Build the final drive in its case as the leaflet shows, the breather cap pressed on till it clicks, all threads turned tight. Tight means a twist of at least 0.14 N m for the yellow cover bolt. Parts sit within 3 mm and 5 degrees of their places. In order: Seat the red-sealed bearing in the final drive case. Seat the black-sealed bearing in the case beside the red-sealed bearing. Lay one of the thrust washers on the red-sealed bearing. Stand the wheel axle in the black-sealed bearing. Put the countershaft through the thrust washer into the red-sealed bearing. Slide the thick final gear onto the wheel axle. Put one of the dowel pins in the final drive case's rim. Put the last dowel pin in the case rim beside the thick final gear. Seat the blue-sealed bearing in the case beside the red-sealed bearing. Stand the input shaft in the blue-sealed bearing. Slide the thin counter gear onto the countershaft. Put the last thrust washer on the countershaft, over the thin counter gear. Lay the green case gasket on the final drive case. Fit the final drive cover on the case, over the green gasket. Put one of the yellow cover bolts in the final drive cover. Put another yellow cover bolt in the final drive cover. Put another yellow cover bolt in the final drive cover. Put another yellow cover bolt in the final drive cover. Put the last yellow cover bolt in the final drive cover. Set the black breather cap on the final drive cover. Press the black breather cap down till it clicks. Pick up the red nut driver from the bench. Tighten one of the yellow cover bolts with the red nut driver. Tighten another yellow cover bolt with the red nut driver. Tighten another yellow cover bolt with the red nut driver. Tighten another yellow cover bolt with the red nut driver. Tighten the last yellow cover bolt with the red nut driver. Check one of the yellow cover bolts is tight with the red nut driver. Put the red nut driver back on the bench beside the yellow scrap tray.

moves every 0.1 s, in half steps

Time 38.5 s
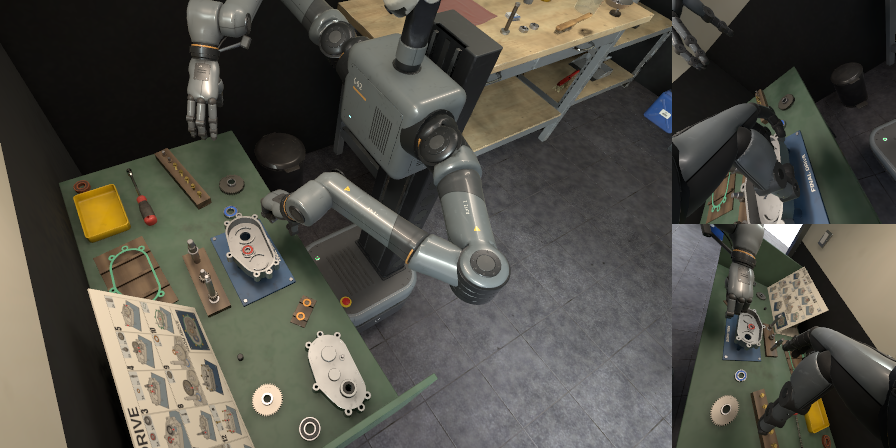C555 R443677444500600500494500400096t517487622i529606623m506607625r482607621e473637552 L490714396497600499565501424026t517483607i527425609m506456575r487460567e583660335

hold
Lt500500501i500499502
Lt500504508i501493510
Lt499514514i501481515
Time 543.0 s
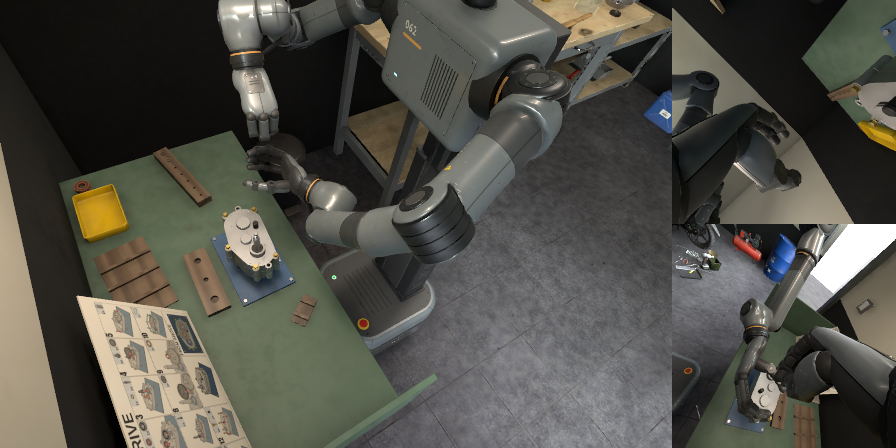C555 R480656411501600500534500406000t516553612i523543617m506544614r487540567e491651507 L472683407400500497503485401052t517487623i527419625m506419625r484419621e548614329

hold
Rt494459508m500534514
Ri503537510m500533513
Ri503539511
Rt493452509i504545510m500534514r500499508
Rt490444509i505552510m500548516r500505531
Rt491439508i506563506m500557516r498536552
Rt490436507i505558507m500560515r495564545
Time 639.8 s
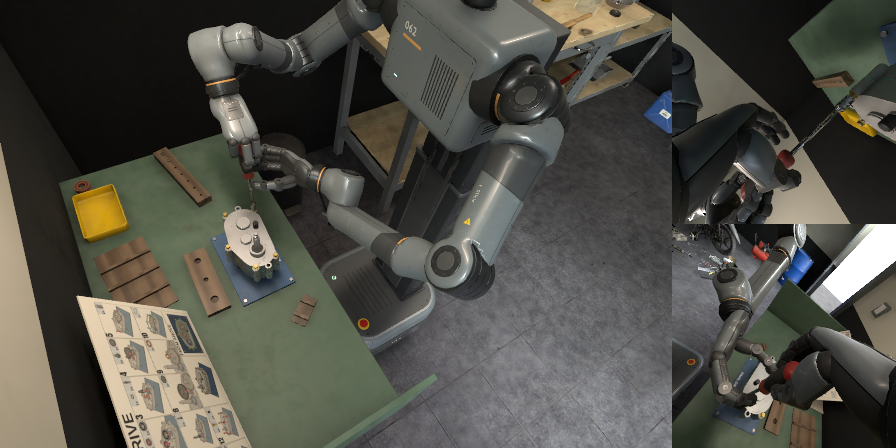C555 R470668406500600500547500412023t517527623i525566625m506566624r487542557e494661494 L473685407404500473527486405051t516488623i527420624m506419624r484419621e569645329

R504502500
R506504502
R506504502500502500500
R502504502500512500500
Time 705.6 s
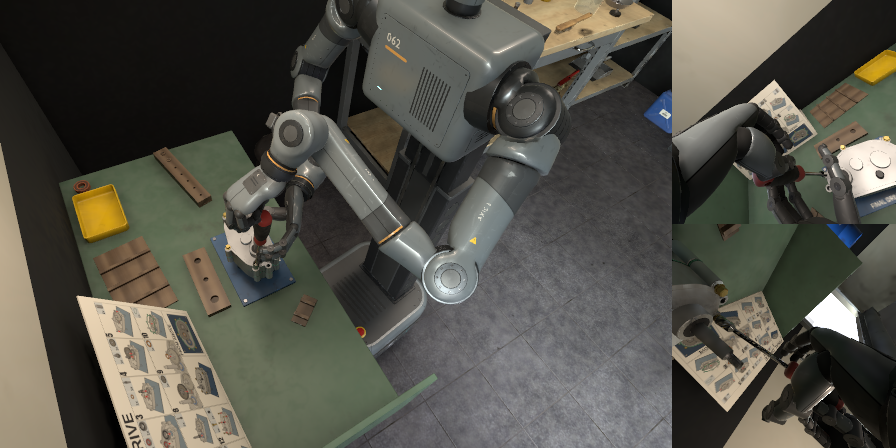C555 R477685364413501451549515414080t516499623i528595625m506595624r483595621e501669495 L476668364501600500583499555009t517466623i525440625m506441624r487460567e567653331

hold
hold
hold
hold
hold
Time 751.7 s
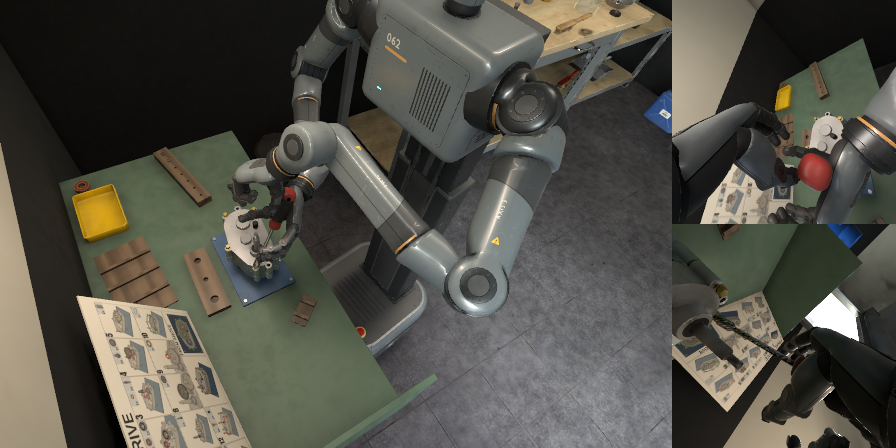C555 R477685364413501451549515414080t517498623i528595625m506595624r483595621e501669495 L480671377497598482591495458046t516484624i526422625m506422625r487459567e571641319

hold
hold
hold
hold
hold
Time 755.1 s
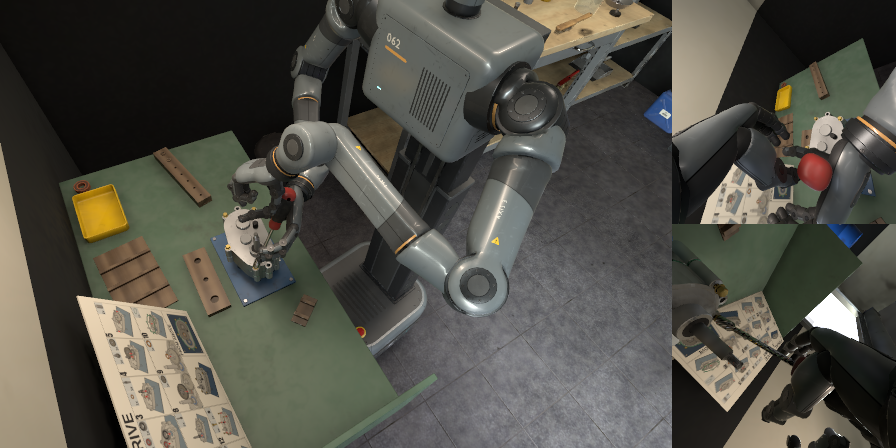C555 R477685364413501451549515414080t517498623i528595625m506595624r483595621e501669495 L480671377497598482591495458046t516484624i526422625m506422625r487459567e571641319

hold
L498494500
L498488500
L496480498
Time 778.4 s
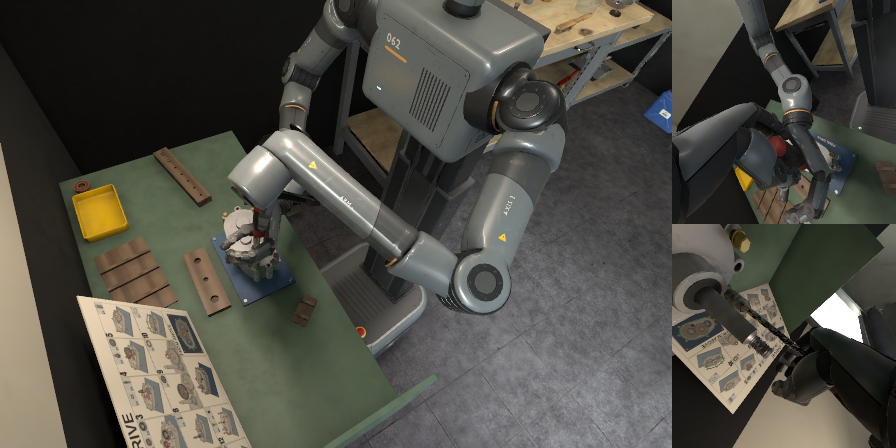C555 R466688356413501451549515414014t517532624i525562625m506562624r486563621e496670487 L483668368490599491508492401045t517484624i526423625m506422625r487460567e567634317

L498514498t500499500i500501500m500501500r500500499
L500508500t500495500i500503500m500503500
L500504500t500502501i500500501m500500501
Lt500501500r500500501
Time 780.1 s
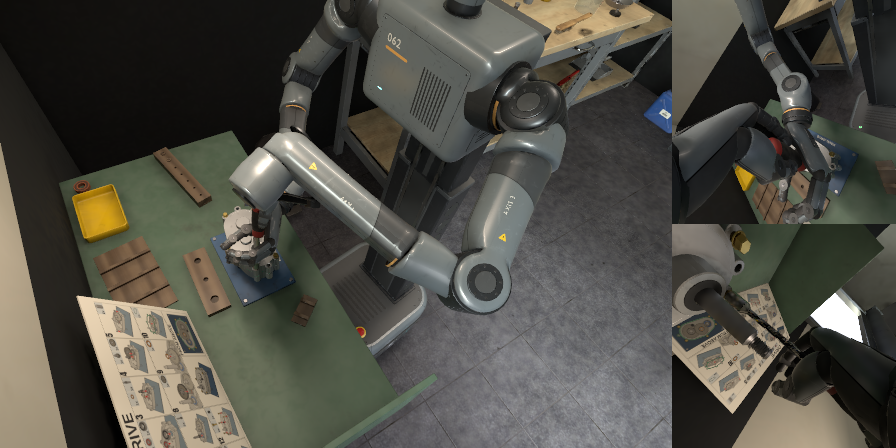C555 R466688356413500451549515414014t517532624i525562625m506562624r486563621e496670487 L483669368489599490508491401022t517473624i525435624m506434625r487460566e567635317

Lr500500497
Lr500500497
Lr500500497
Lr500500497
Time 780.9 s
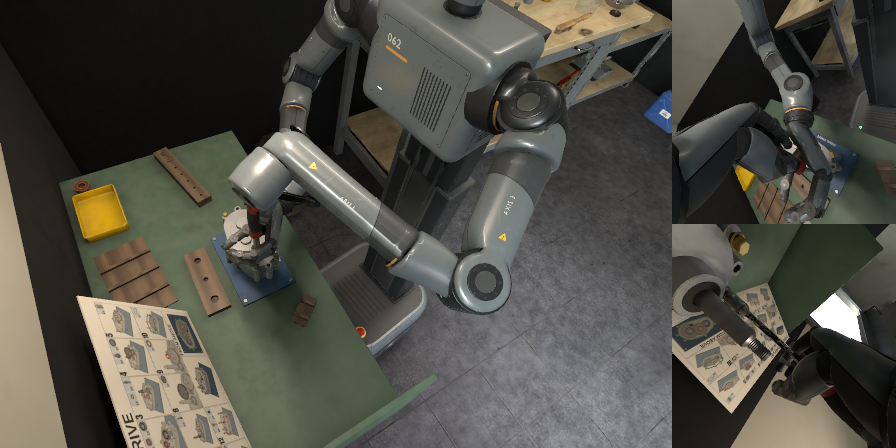C555 R467688356413499451549515414013t517532624i525562625m506562624r486563621e496670487 L482669368489599490509491401013t520467622i525440623m506436624r487459559e567634317

hold
Lr500499499
Lr500499499
Lr500499500
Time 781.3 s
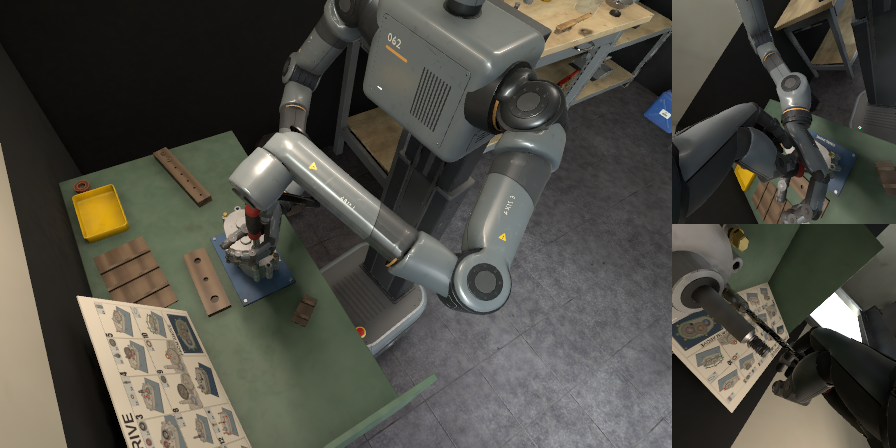C555 R466687356413500451549515414014t517532624i525562625m506562624r486563621e496670487 L483669368490599490508491401008t521465622i525440623m506439623r487458556e567635317

hold
hold
Lt497498500i500501500m500501500
hold
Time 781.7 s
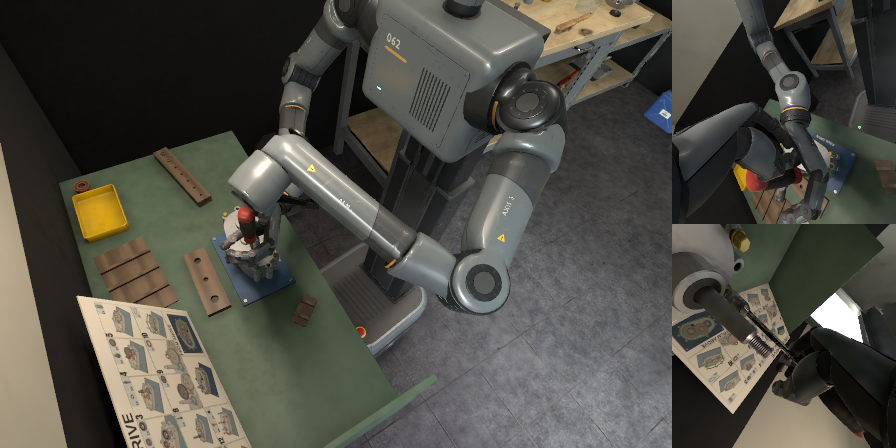C555 R466688356413501451549515414014t517532624i525562625m506562624r486563621e496670487 L482670368490599490508491401004t518462621i525441623m506442623r486457557e567635318

Lt499504502i500500501m500499502r500502510
Lt499503501i500498501m500499501
Lt499504501i500498501m500499501
Lt500500501
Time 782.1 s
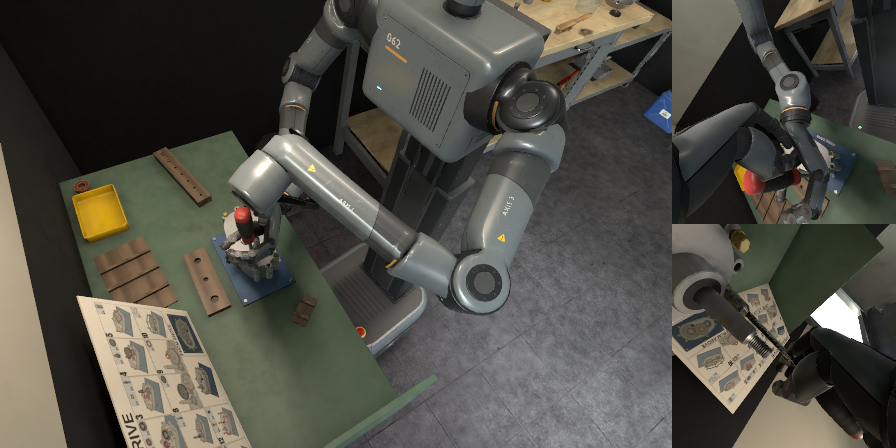C555 R466688356413501451549515414014t517532624i525562625m506562624r486563621e496670487 L482670368489599491508491401008t517465623i525440624m506441624r487459566e567635318

Lt500496499i500502499m500502499r500500499
Lt500501500i500499500m500500501r500501500
Li500501501
Lt500503501i500500501r500500501
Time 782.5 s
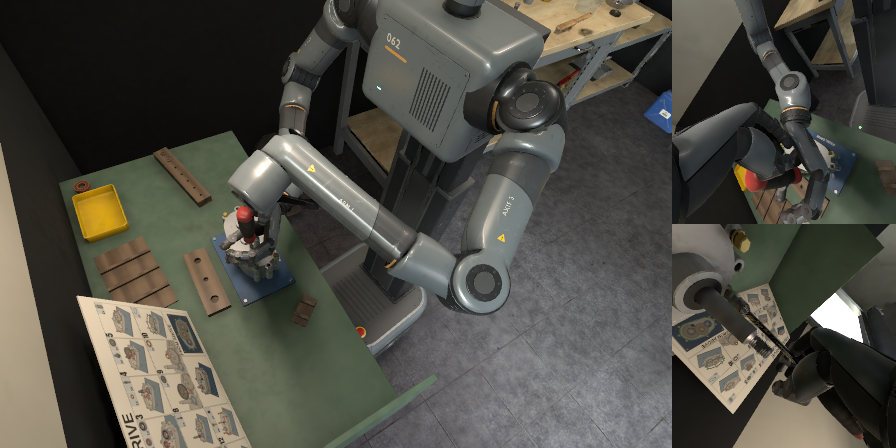C555 R466688356413501451549515414014t517532624i525562625m506562624r486563621e496670487 L482670368489599491508491401008t517465623i525439624m506441625r487460566e567635318

hold
hold
hold
hold
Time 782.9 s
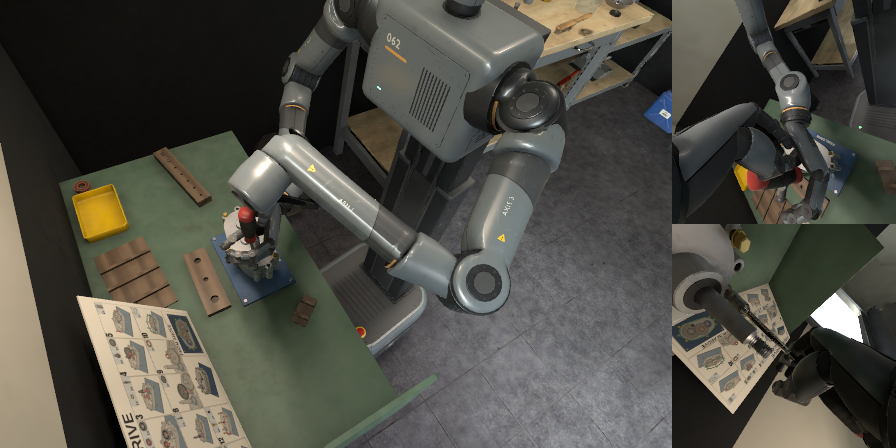C555 R466688356413501451549515414014t517532624i525562625m506562624r486563621e496670487 L482670368489599491508491401009t517466623i525440625m506441625r487460567e567635318

hold
hold
hold
hold
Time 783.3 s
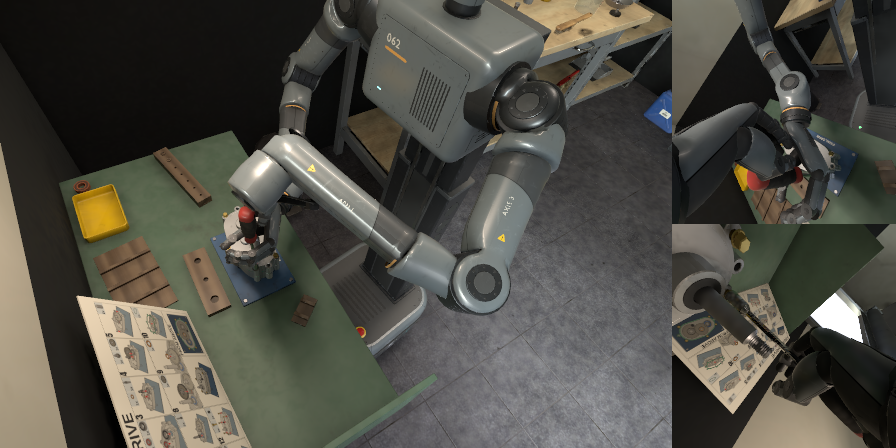C555 R466688356413501451549515414014t517532624i525562625m506562624r486563621e496670487 L482670368489599491508491401009t517466623i525440625m506441625r487460567e567635318

hold
hold
hold
hold
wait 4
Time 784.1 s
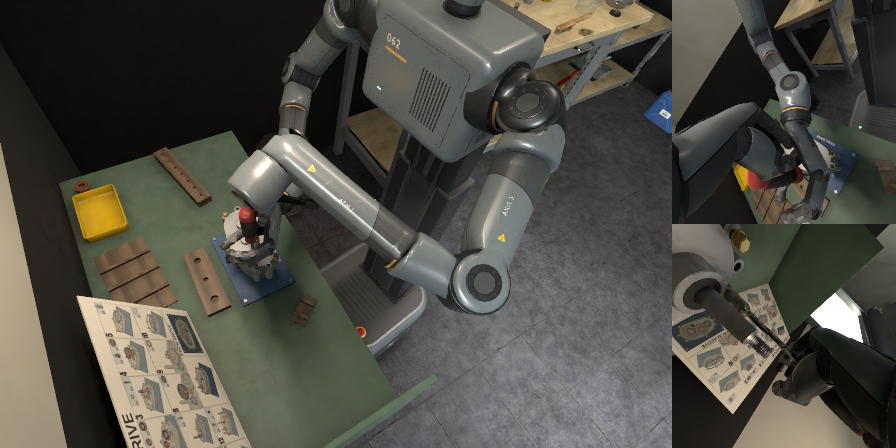C555 R466688356413501451549515414014t517532624i525562625m506562624r486563621e496670487 L482670368489599491508491401009t517466623i525440625m506441625r487460567e567635318

hold
hold
hold
hold
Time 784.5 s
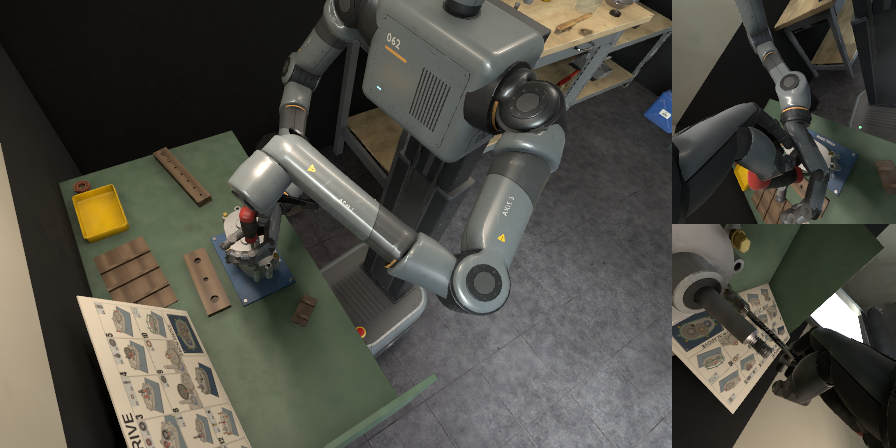C555 R466688356413501451549515414014t517532624i525562625m506562624r486563621e496670487 L482670368489599491508491401009t517466623i525440625m506441625r487460567e567635318

hold
hold
hold
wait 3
Rm500499500r500499500 L502496502
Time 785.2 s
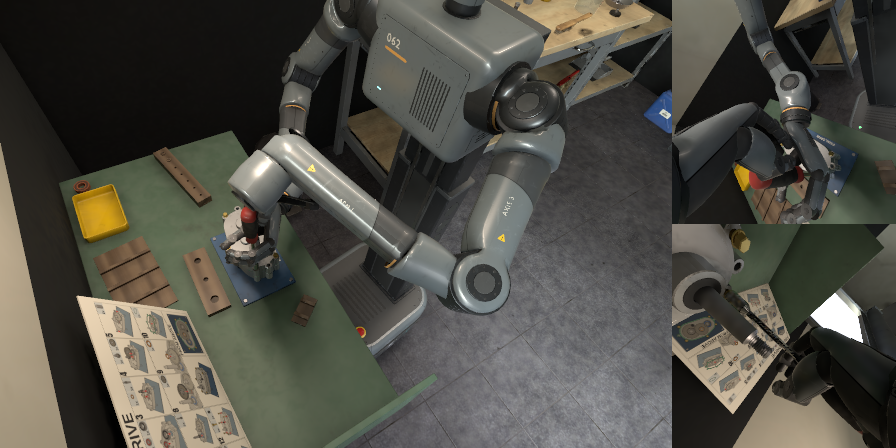C555 R466688356413501451549515414014t517532624i525562625m506562624r486563621e496670487 L482670368489599491508491401009t517466623i525440625m506441625r487460567e567635318

L504492504
L504486504
L504488502
hold
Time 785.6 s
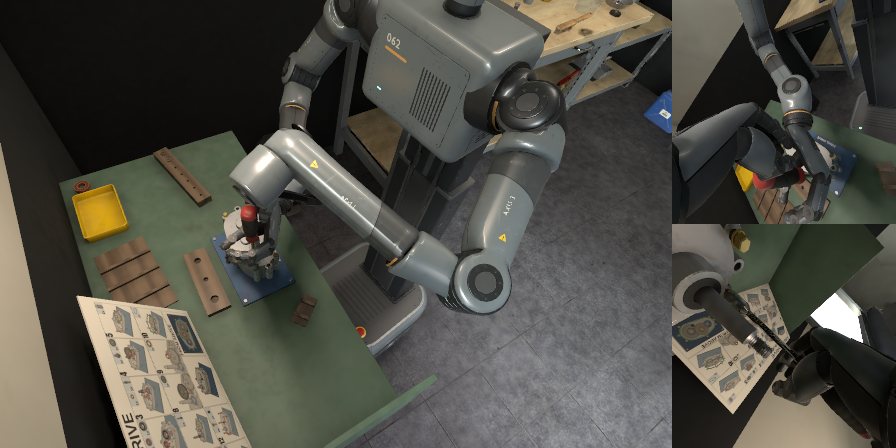C555 R466688356413501451549515414013t517532624i525562625m506561624r486562621e496670487 L483668369489599491508491401009t517466623i525440625m506441625r487460567e567634317

L500500500
L500500500
hold
hold
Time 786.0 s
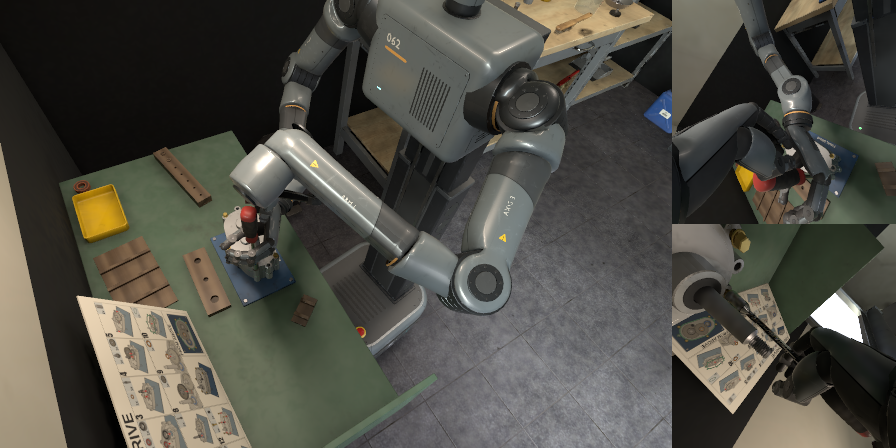C555 R466688356413501451549515414013t517532624i525562625m506561624r486562621e496670487 L483668369489599491508492401009t517466623i525440625m506441625r487460567e567634317

hold
hold
hold
hold
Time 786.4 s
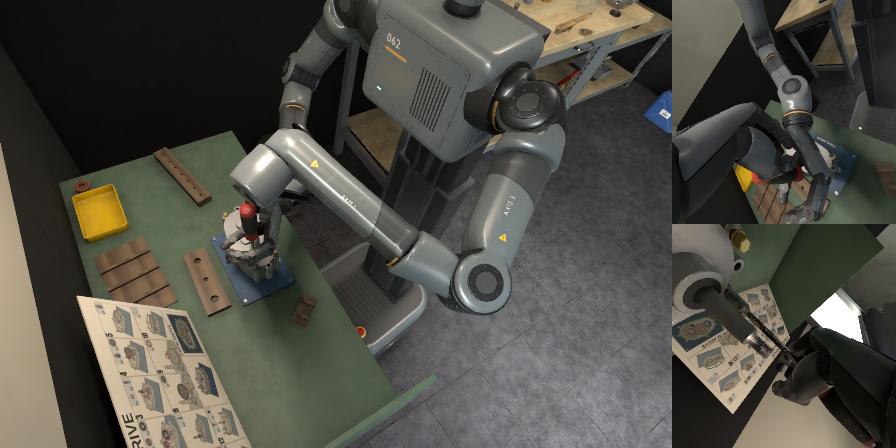C555 R466688356413501451549515414013t517532624i525562625m506561624r486562621e496670487 L483668369489599491508491401009t517466623i525440625m506441625r487460567e567634317

hold
hold
hold
hold
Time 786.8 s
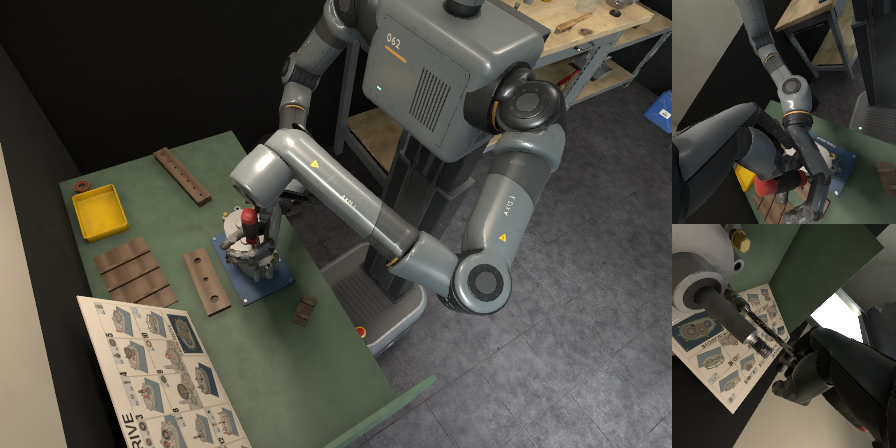C555 R466688356413501451549515414013t517532624i525562625m506561624r486562621e496670487 L483668369489599491508491401009t517466623i525440625m506441625r487460567e567634317

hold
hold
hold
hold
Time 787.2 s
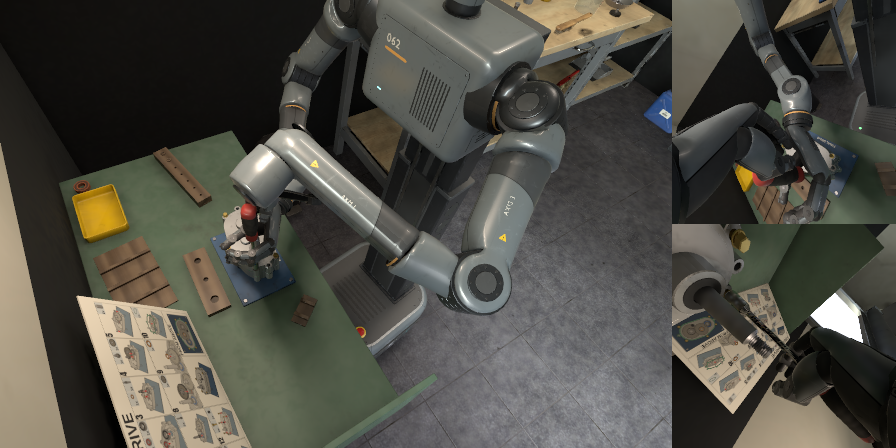C555 R466688356413501451549515414013t517532624i525562625m506561624r486562621e496670487 L483668369489599491508491401009t517466623i525440625m506441625r487460567e567634317

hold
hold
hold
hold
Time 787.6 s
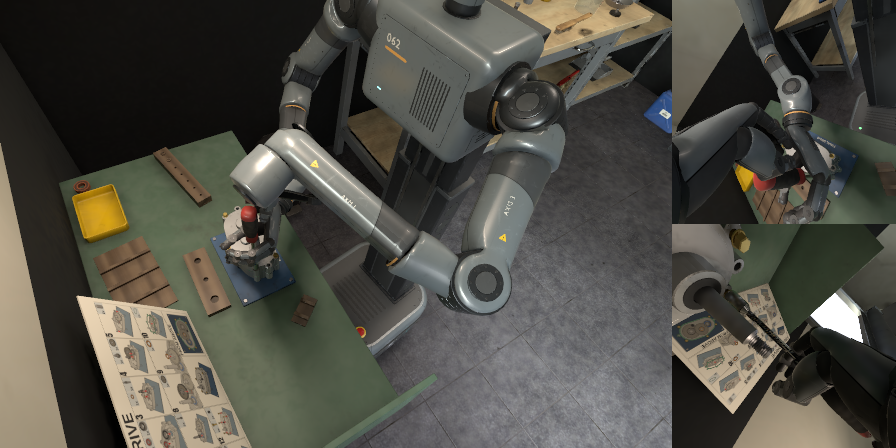C555 R466688356413501451549515414013t517532624i525562625m506561624r486562621e496670487 L483668369489599491508491401009t517466623i525440625m506441625r487460567e567634317

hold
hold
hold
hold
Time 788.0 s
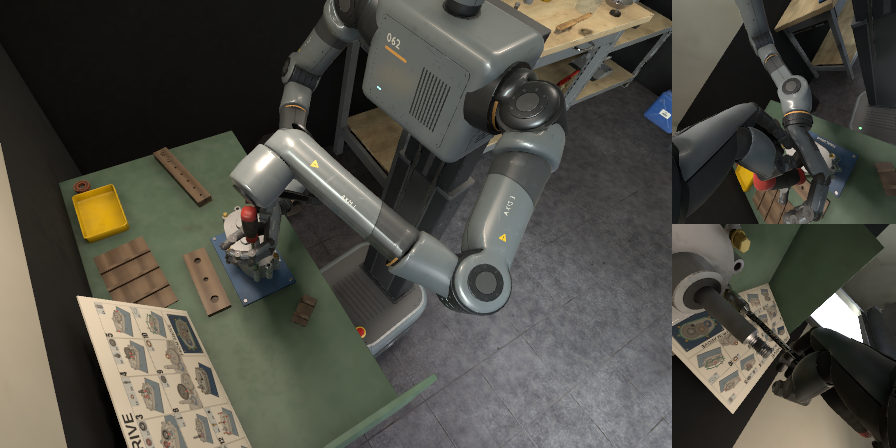C555 R466688356413501451549515414013t517532624i525562625m506561624r486562621e496670487 L483668369489599491508491401009t517466623i525440625m506441625r487460567e567634317

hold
L502492502t500501500i500499500m500499500
L504482502m500498500
L504468502
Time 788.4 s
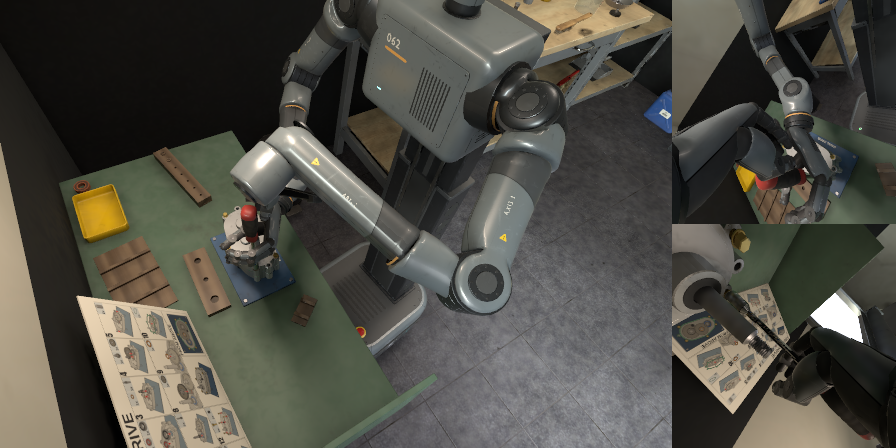C555 R466688356413501451549515414013t517532624i525562625m506561624r486562621e496670487 L483666369489599491508492401010t517467623i525440625m506440625r487460567e567634317

L502458502t500501500i500499500
L500452500
Rt500503500i500497500m500497500r500497500 L498452498500498500500t500503500i500497500m500498500
Ri500499500m500499500r500495500 L496468498502484500500t500508500i501492500m500492499
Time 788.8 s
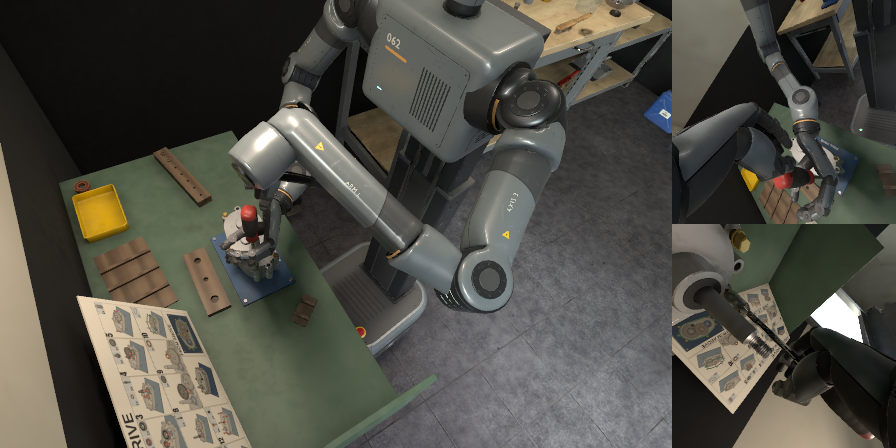C555 R466688356413501451549515414012t517532624i525561625m506561624r486561621e496670487 L484656369489599490509491401013t517468623i525439625m506439625r487460567e565630316

R500502500t501507498i500496499m500499499 L496488496506466502500t500513500i501487500m500487499
R502504500t500501500i500498500m500499500 L494498494508442503500t500517500i502484500m500483500
R504506500t500503499i500497499 L493496491510418503500i501488500
R504506500t500504499i500497499m500498500 L491496489512400503500
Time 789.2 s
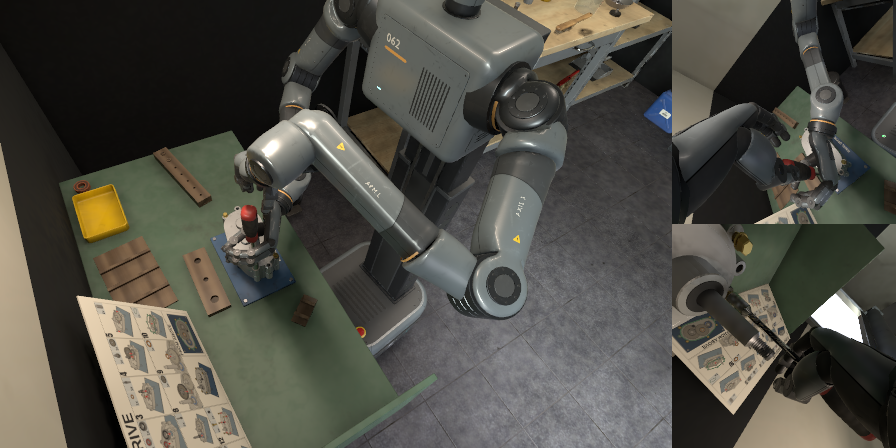C555 R466689356413501451549515414006t517536623i524558624m506559624r487557621e496670487 L482654368492599492549497413045t517484624i526422625m506422625r487460567e572632314

R502506500t500499500i500501500m500500501 L489496489514390505500m500498500
R500506500t500501500i500499500m500499500 L487496489512386505500
R500508502t500498501i500501501m500498500 L485496489510384503500e491536519
R500506502m500499499 L485496489510382501500
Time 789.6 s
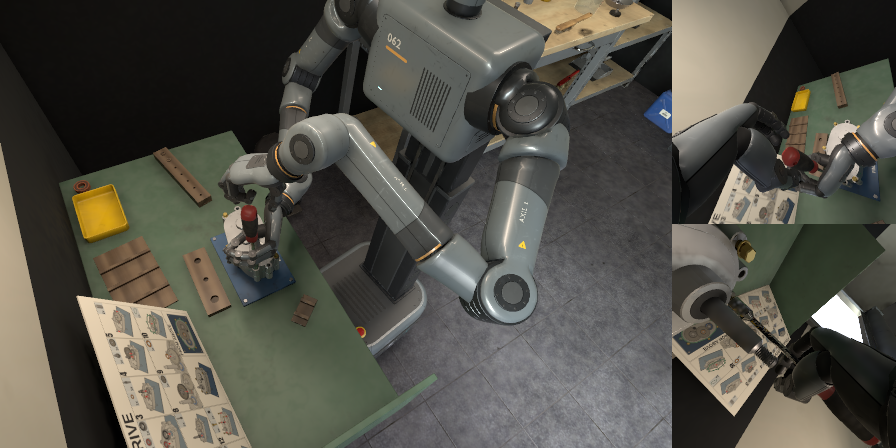C555 R467690356413500451549515414003t517538623i524557624m506558625r487557621e496670487 L480653365496600496598503480050t517487623i527420625m506420625r487460567e576637315

R500506502t500504499i500498499m500498499 L485494489508382501500
Rt500501500i500499500m500499500 L485494489506380498500
Rt500504499i500498499 L489496491504386496500e410508553
R500500500t500503499i500498500m500499500 L492496495502412496500e427482533
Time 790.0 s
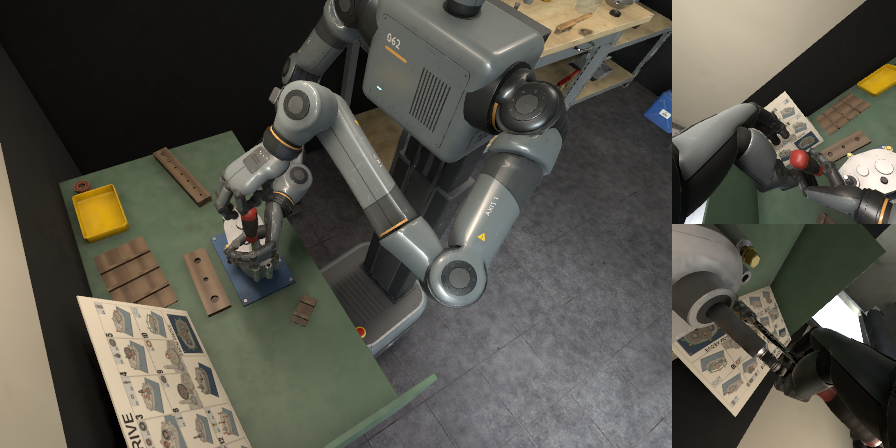C555 R466691356413501451549515414001t517539623i524556624m506556624r487557621e496670487 L477652363499600500578501563050t517487623i527420625m506420625r487460567e561642325

Rt500498501i500500501m500500501 L494498498500442498500e452442496
Ri500501501 L498498496498470498500e475444484
Rm500501500
hold
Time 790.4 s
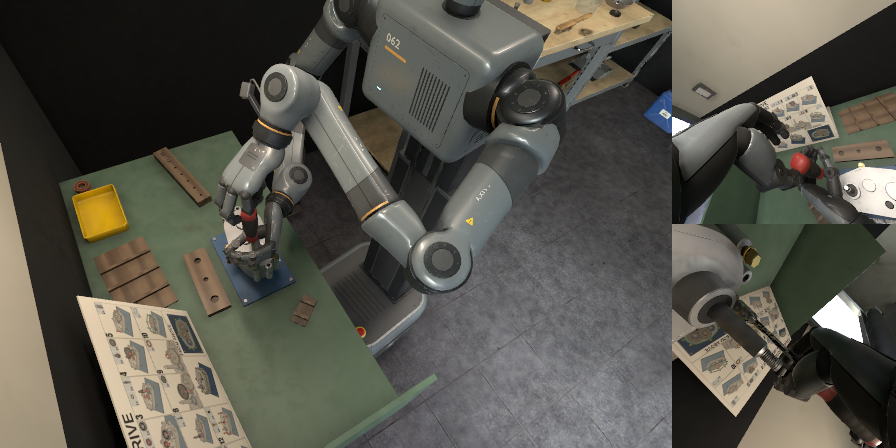C555 R466691356413501451549515414002t517538624i524556625m506556625r487557621e496670487 L476652362500600500557500582050t517487623i527420625m506420625r487460567e554633324

hold
L498500502
hold
L500500502500520500500t500499500i500501500m500501500e516478479
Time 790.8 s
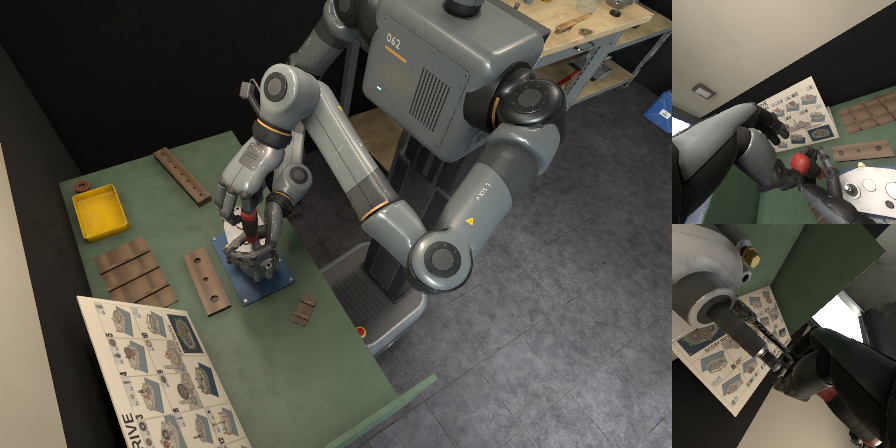C555 R466691356413501451549515414003t517537624i524556625m506557624r487557621e496670487 L476652362500600500558500582050t517487623i527420625m506420625r487460567e554633324

L502502504500554500500e539460457
L504504504500582500500
L506506506500602500500
L504506506500604500500e573500467
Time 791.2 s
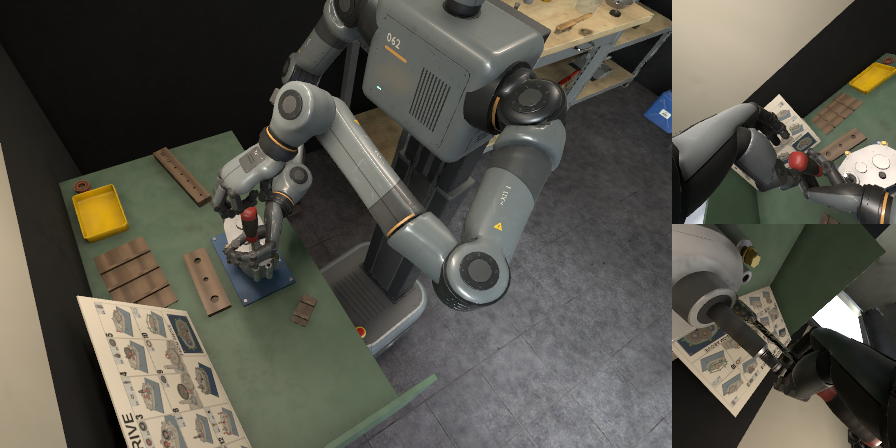C555 R467691356413501450549515414003t517537624i524556625m506557624r487557621e496670487 L476653363501600499592500539049t517486623i526421625m506421625r487460567e566627315

L502510506502596500500
L500518506502570500500
L500530504500532500500
L500540502
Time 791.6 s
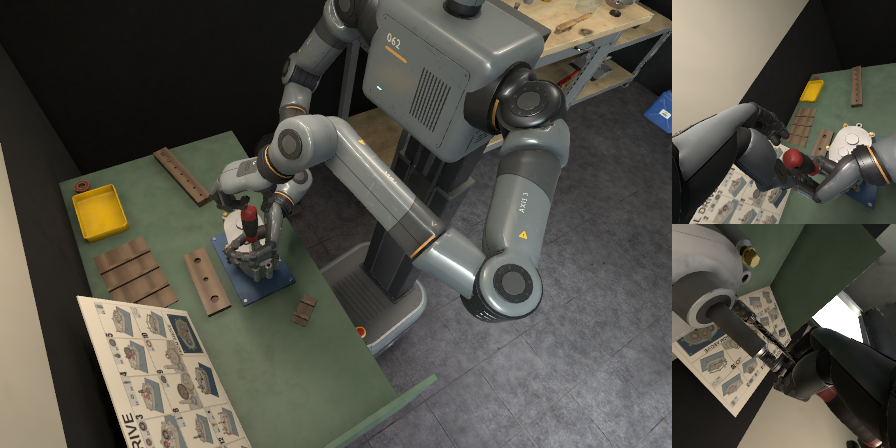C555 R466691356413501450549515414003t517537624i524556625m506557624r487557621e496670487 L476657365501600499599499489048t517486623i526421625m506421625r487460567e574628312

L500544500
L500544500502500502500t500497500i500501500m500501500
L502542500t500493500i500503500m500503500r500500498
L502534500t500499500i500501500m500501500r500501500
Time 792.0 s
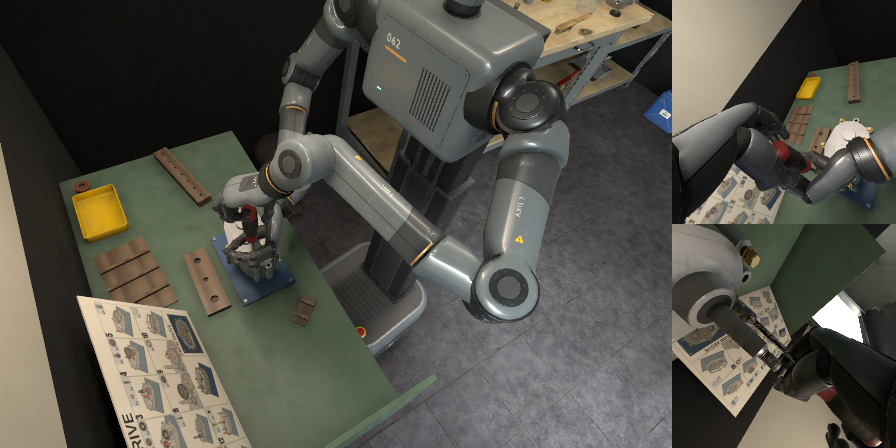C555 R467691356413501451549515414003t517537624i524556625m506557624r487557621e496670487 L476667365500600500599500489045t517484624i526422625m506422625r487460566e576632313

L500526500t500496500i500503500m500503500r500500499
L500518500t500499500r500500501
L500510500t500498500i500501500
L500504500t500494499i500503499m500503499r500500498
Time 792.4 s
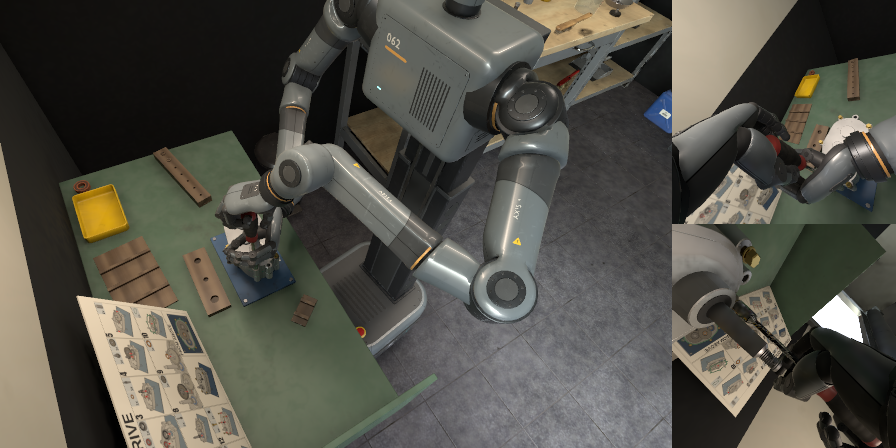C555 R466691356413501451549515414003t517537624i524556625m506557624r487557621e496670487 L476671365500600500599500489040t517481624i526424625m506425625r487460566e577634314

L500502500t500499500i500501500m500501500r500500501
Lt500496500i500503500m500503500r500500499
Lt500503500i500500501m500500501r500500502
Lt500502500r500500501
Lt500497500i500504500m500505500
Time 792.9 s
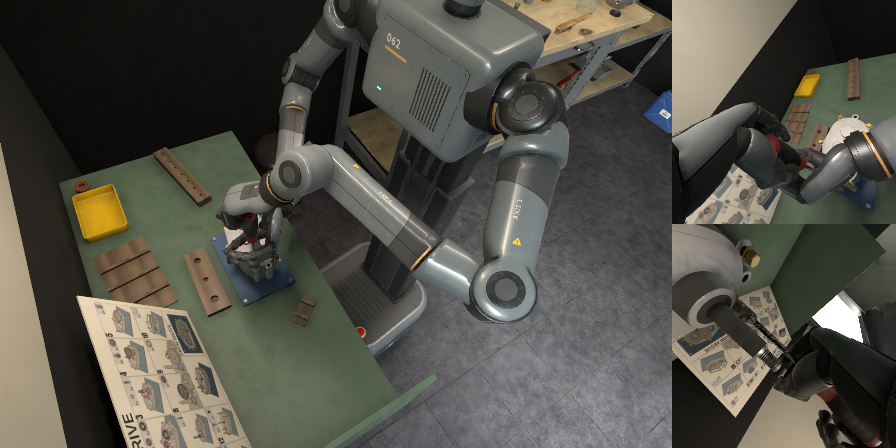C555 R467691356413501451549515414003t517537624i524556625m506557624r487557621e496670487 L476671365500600500599500489037t517480623i526426625m506426625r487460567e577634314

L502500498i499506500
Li499506499m500506499
Lt500496500i499506500m500505500
Lt500497500i499506500m500505500
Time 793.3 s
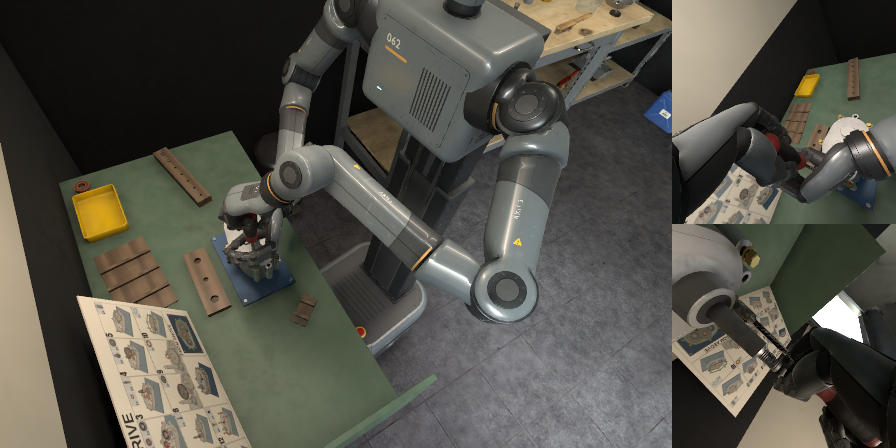C555 R467691356413501451549515414003t517537624i524556625m506557624r487557621e496670487 L477671364500600500599500489025t517475623i525433625m506433625r487460567e577634314

Lt500501500m500499500
Lt500498499i500501499m500501499
Lt500493499i500501499m500502499r500500498
Lt501491498i500501499m500504499r500500497
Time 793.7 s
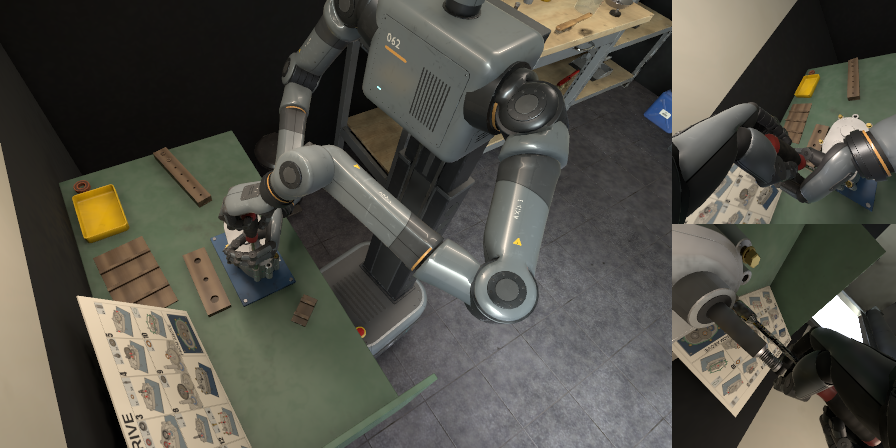C555 R466691356413501451549515414003t517537624i524556625m506557624r487557621e496670487 L477671364500600500599500489024t517475623i525434625m506433624r487460566e577634314

Lt501493499
Li500504499m500504499r500500497
Lr500500497
Lr500500497
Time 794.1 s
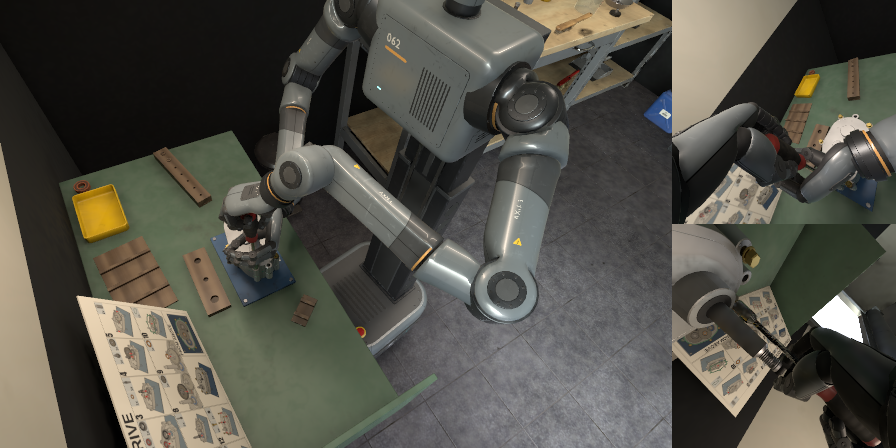C555 R467691356413501451549515414003t517537624i524556625m506557624r487557621e496670487 L477671364500600500599500489024t517474623i525435624m506434625r487460562e577634314

Lr500500497
hold
hold
L502498498500524498500t501490498i500505499m500505498r500499499
L502498498500550498500t501485496i499507498m500508497r500499498
